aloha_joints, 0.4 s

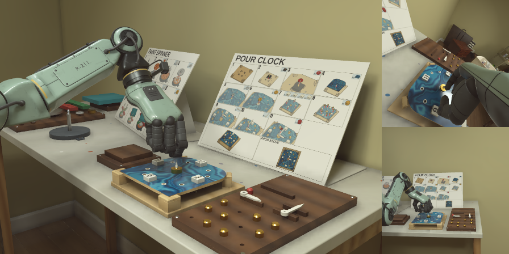R joints -28 21 92 -37 -110 85, 599 139 887, 4 6 -100, 33 -94 -4, 7, tips 22 37 128, 24 75 131, 8 52 89, -13 48 79. Torso joints 677. Camera 397 -686 1164, 29 93 -24, 95 -30 0
[-0.481, 0.359, 1.606, -0.653, -1.925, 1.490, 0.06, 0.022, 0.037, 0.128, 0.024, 0.075, 0.131, 0.008, 0.052, 0.089, -0.013, 0.048, 0.079, 0.677]

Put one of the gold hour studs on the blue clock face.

[-0.301, 0.359, 1.580, -0.646, -1.808, 1.313, 0.06, 0.022, 0.038, 0.128, 0.024, 0.075, 0.130, 0.008, 0.052, 0.089, -0.013, 0.049, 0.079, 0.677]
